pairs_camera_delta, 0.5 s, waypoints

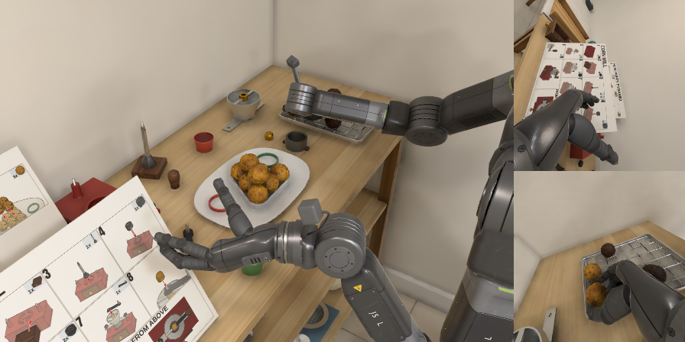R 112 -184 1452, -43 13 89, 87 -19 45, 32, tips 15 15 124, 15 80 126, 6 43 74, -10 40 66, -22 39 60. L -96 62 749, -70 -53 47, 69 -68 26, 96, tips 15 12 123, 21 -106 124, 4 -106 125, -13 -107 122, -28 -104 102. Base. Camera 772, -1 -80 -61

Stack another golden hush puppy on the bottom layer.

R: position x=+0 y=-1 z=-1 grip=-20 thumb thumb_x=+0 thumb_y=+9 thumb_z=-1 index index_x=+1 index_y=-13 index_z=-2 middle middle_x=+0 middle_y=+0 middle_z=-3 ring ring_x=+0 ring_y=+0 ring_z=-3 little little_x=+1 little_y=+1 little_z=-2 | L: position x=+0 y=+0 z=+0 | base forward=+0 left=+0 turn_left=+0.0
